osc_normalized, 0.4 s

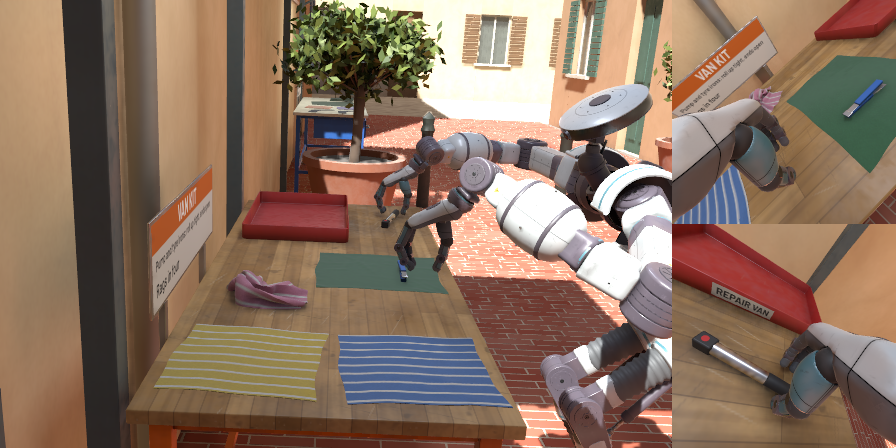R 686 -526 884, 0 -1 -100, 96 -26 0, 55, tips 21 21 153, 30 96 155, 6 96 155. L 673 354 964, 0 1 -100, -97 24 0, 40, tips 21 -28 153, 30 -88 154, 6 -88 154. Base. Camera 881 1900 1459, 0 -97 -26, -100 -2 4

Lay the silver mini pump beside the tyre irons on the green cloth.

[0.006, 0.004, -0.077, 0.000, 0.000, 0.000, 0.08, 0.000, 0.000, 0.000, 0.000, 0.000, 0.000, 0.000, 0.000, 0.000, 0.000, 0.000, 0.000, 0.000, 0.000, 0.000, 0.33, 0.000, 0.000, 0.000, 0.000, 0.000, 0.000, 0.000, 0.000, 0.000, 0.000, 0.000, 0.000]
